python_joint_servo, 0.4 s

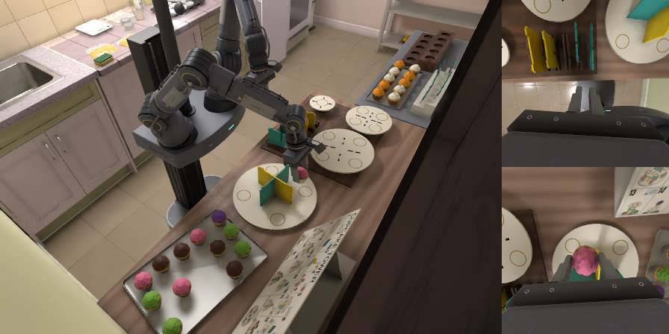R joints -21 50 -9 73 -19 55 25, 600 -79 159, 17 0 -99, 0 -100 0, 49. L joints -21 -1 7 132 -27 52 37, 305 140 223, 18 -3 -98, -12 -99 0, 13. Torso joints 590. Base. Camera 920 -751 988, -42 53 -73, 81 58 -4
right.servo_j([-0.375, 0.873, -0.150, 1.267, -0.330, 0.960, 0.436])
right.gripper.move(0.049)
left.servo_j([-0.374, -0.015, 0.118, 2.301, -0.478, 0.901, 0.647])
left.gripper.move(0.013)
torso.move(0.590)
base.move(0.000, 0.000, 0.000)

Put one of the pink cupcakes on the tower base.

right.servo_j([-0.407, 1.057, -0.158, 1.215, -0.333, 0.846, 0.519])
left.servo_j([-0.374, -0.016, 0.118, 2.302, -0.477, 0.901, 0.647])
